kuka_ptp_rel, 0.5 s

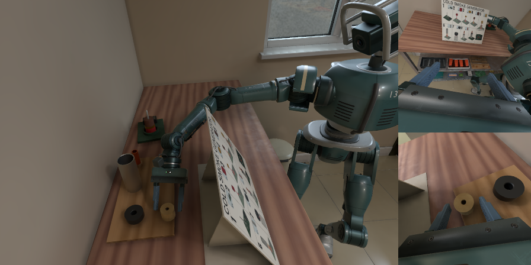R joints 74 71 -78 61 -65 43 -40, 604 -549 41, 72 20 -66, 27 -96 1, 66. L joints 71 68 -27 105 -46 88 -29, 381 234 315, 12 -84 -52, -99 -16 4, 110. Torso joints 318. Base. Camera 971 -263 644, -74 -33 -58, -37 93 -5

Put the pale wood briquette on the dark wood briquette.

R: PTP_REL {A1 -0.34, A2 -0.81, A3 0.12, A4 -0.87, A5 0.20, A6 -0.23, A7 -0.45}
R: GRIP(5.8)
